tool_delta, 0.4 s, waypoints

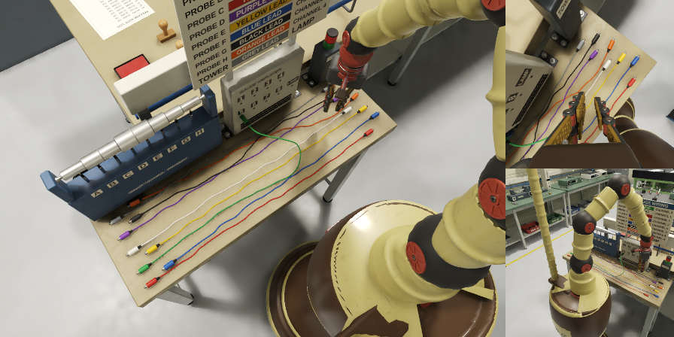R 249 850 576, 1 100 4, 96 1 -29, 19. Camera 986, 2 92 40, 100 -2 0

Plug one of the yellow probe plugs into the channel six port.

R580588543496502557500
